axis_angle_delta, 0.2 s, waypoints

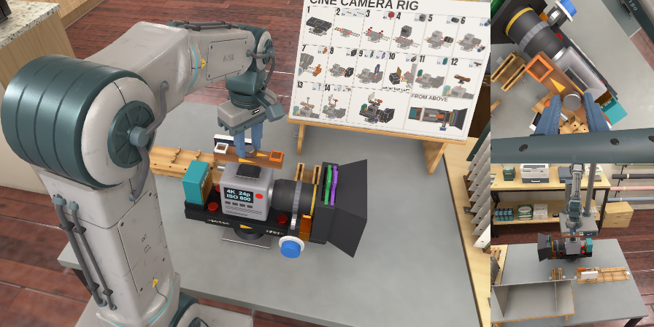R 422 -64 294, 0 0 -100, -78 62 0, 30. Base. Camera -112 -196 795, 68 18 -71, 23 -97 -2

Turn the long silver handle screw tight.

position: 0.0 0.0 0.0; rotation: 0.00 0.00 1.00 29.0
base: 0.0 0.0 0.0
